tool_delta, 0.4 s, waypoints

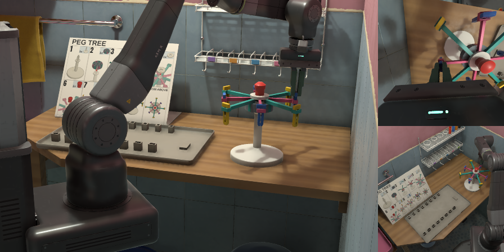R 308 404 1555, -3 100 0, -100 -3 6, 7. Base. Camera 609, 0 31 95, 100 -1 0

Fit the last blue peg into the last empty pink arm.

R500501509500500500493 B500500500
